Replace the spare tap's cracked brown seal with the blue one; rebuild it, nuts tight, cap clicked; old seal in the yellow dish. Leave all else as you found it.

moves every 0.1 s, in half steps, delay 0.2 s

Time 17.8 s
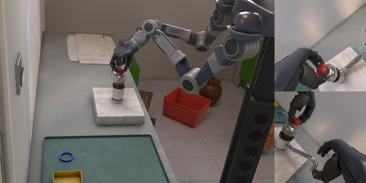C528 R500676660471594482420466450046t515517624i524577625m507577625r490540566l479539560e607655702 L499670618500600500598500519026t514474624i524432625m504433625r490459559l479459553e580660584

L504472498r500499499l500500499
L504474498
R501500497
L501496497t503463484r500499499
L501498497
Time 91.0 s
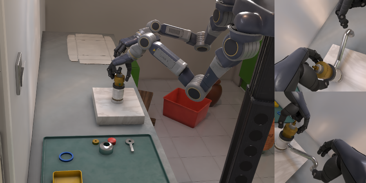C528 R500676660471594482420466450046t515517624i524577625m507577625r490540566l479539560e607655702 L499681617501600499592499461052t515487624i524420625m506420626r490459564l478460556e585666579

L501498497502618499500r500500501
L501498497502618499500l500500502e414450501
L500498496502614499500t500496500i500504500m500505500l501501502
L500496496502592499500t500490500i500505500
L500496496502566499500t500495500i500505500m501506500
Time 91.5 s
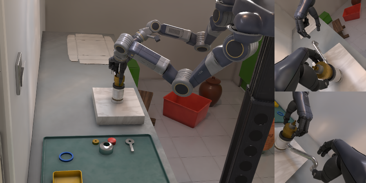C528 R500676660471594482420466450046t515517624i524577625m507577625r490540566l479539560e607655702 L499681618500600499496499400050t515486624i524421625m506421626r490460566l479461559e563656575

L503498497502536499500t500500499i500499500m501500500
L505498496500512500500t500494499i499504500m500505499r500500499l500500499
Lt500485497i499507499m500508497r500500497l500500497
Lt501479496i499510498m500511496l501500497
L501498497500496500500t501481496r500500497
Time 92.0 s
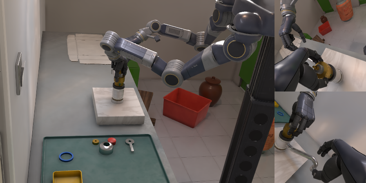C528 R500676660471594482420466450046t515517624i524577625m507577625r490540566l479539560e608655702 L499681618500600500466500406044t515482624i523423626m506423626r490460566l479461559e556650575

L501498497500478500500t501480496i499510498m500512497r500500497l501499497
L503498497500454500500r500500497
L503498497500426500500r500500497l500500498
L501498497500406500500r500500497l500500498e573550509
L502498499501398502500
